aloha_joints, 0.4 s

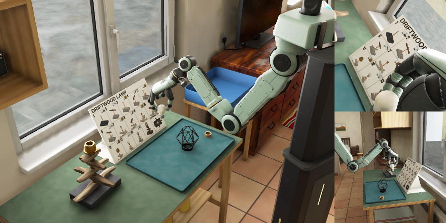R joints -17 23 108 22 -100 -27, 590 248 245, -1 -1 -100, 58 81 -1, 37, tips 20 27 148, 30 84 150, 8 83 149, -13 52 67. Torso joints 704. Base. Camera -765 1050 1196, 72 -45 -53, -53 -85 0
[-0.295, 0.402, 1.890, 0.375, -1.749, -0.480, 0.32, 0.020, 0.027, 0.148, 0.030, 0.084, 0.150, 0.008, 0.083, 0.149, -0.013, 0.052, 0.067, 0.704, 0.000, 0.000, 0.000]

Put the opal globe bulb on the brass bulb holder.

[-0.464, 0.505, 1.801, 0.367, -1.751, -0.451, 0.20, 0.021, 0.037, 0.146, 0.030, 0.079, 0.149, 0.008, 0.078, 0.148, -0.013, 0.052, 0.067, 0.704, 0.000, 0.000, 0.000]
